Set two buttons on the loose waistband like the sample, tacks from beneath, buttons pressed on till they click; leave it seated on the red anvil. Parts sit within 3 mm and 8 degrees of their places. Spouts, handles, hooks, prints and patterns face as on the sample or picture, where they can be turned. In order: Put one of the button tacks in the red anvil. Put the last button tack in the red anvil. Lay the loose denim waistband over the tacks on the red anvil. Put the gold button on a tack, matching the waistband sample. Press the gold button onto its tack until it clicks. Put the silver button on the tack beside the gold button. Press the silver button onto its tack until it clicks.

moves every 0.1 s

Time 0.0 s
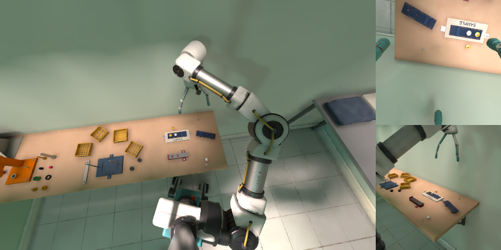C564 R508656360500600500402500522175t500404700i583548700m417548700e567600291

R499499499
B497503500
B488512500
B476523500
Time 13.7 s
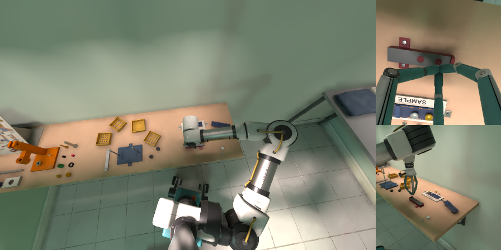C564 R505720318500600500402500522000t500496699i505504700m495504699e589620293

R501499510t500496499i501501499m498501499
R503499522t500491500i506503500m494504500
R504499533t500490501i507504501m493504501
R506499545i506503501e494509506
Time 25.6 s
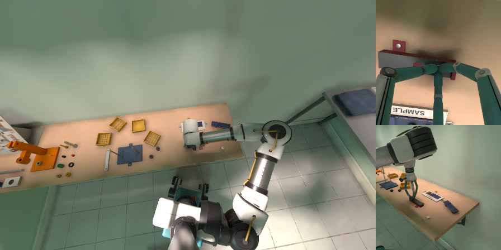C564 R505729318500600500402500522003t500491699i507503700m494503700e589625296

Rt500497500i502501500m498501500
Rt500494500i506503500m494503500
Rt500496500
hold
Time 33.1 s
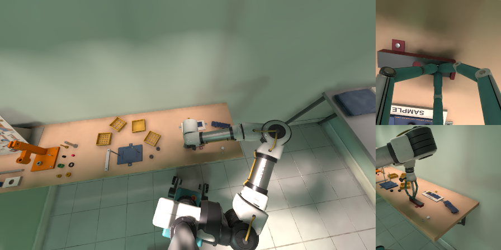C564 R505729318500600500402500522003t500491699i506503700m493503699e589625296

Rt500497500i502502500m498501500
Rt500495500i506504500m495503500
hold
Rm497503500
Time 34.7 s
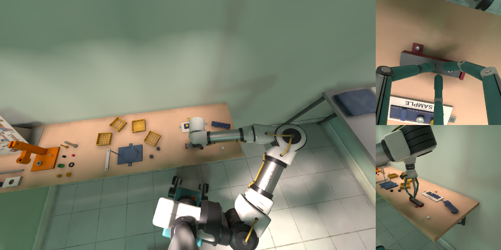C564 R516721316499600500401499513016t500486700i512507700m488507700e597621290

R561496486500486499500e553504462
R563498486500485499500e552504457
R562499485500485499500
R562499485500485499500
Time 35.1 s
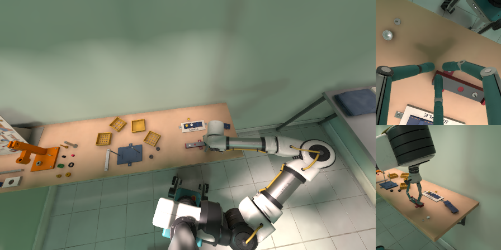C564 R538720311499600500400499495016t500486700i512507700m488507700e616622275

R562500485500486499500
R561502486500486499500e542517446
R553509488500487499500e533516453
R542517490499488499500
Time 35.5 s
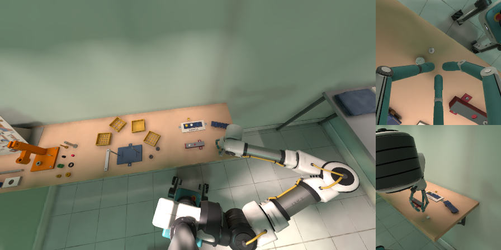C564 R559722307499600501402500478016t500486700i512507700m488507700e630627256

R524521494499491499500
R510519497500493499500
R501512499
hold
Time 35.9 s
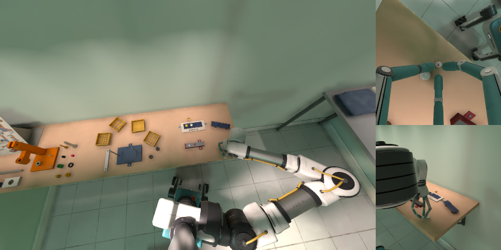C564 R563728305500600500405500470016t500486700i512507700m488507700e633632252

hold
hold
R499505499
R499511499
R499514499
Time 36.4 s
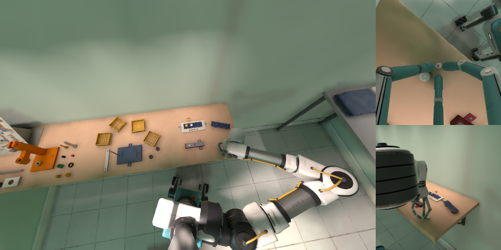C564 R563730305500600500405500470016t500486700i512507700m488507700e633633252

R499512499
R499507499
hold
hold
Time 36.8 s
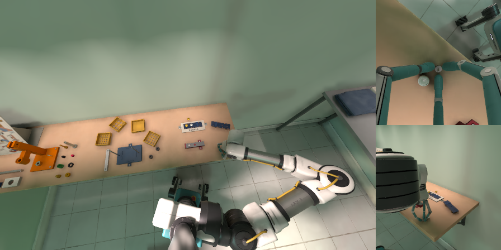C564 R563733305500600500405500470016t500486700i512507700m488507700e634635253

hold
R498499499t500506500i495497500m504497500
hold
Rt500506500i495497500m504497500
Rt500506500i495497500m505497500
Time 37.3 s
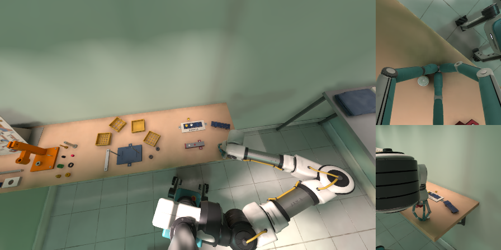C564 R563733305500600500405500470004t500493700i507504700m492504700e634635253

Rt500506500i495497500m505498500
Rm505497500
Rt500504498i494496497m506497497
Rt500506496i491495495m509495495
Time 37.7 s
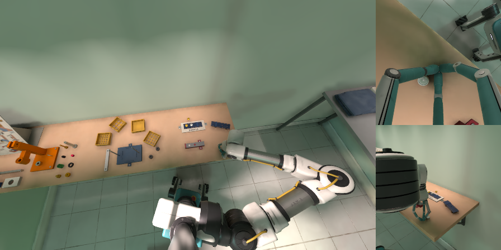C564 R563733305500600500405500470000t500495700i506504700m493504700e634635253

R499498500t500506497m508496496
R499495500
R499489500i493496497
R499483499500500500500
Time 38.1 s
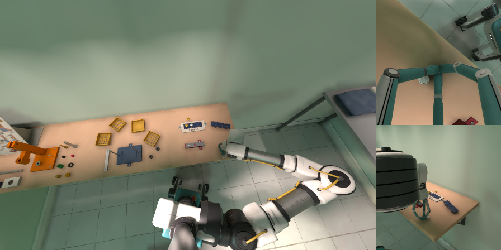C564 R563731305500600500404500470000t500496699i506503699m494503699e634634253

R499481499
R499482499
R499486499
hold
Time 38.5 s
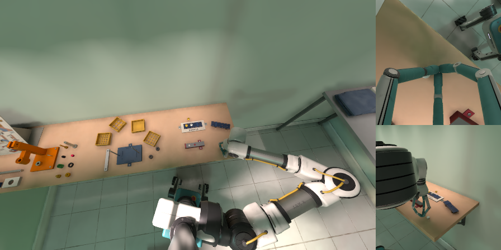C564 R563725305500600500404500470000t500496699i506503699m494503699e634632251

hold
hold
hold
R496493500e499494499
R492488502
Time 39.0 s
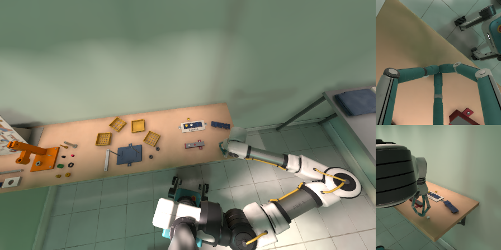C564 R562724305500600500405500470000t500496699i506503699m494503699e633631251

R482483505
R471482508
R458486511
R448492514e469486543
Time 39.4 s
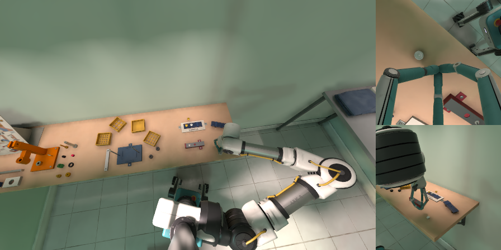C564 R552719309500600500405500470000t500496699i506503699m494503699e628626259

R442497516e463487547
R440499516t500505498i492497497m508498497
R441500515
R442500515
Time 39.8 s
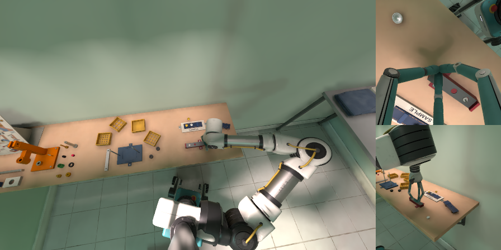C564 R532720315501600500404501470000t500496699i505504699m494504699e613622277

R447500514e460498534
R454500512
R466500509
R476500505
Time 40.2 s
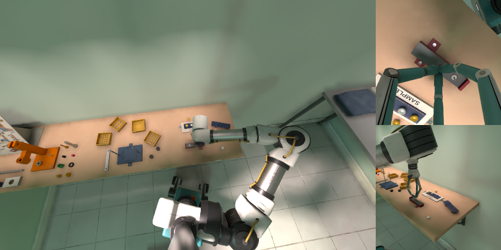C564 R517720319501600500405500470000t500496699i505504699m494504699e600622288

R487500503
hold
hold
hold
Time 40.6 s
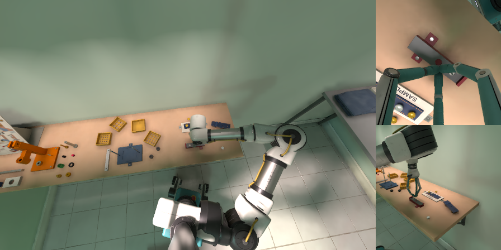C564 R515720320500600500405500470000t500496699i505504699m494504699e597622290

hold
R500506499
R500513499
R500519499
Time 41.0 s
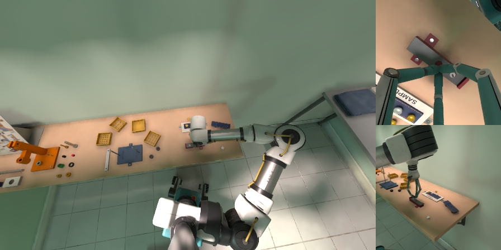C564 R515723320500600500404500470000t500496699i505504699m494504699e598623290

R499519499
R499515499
R499510499
hold
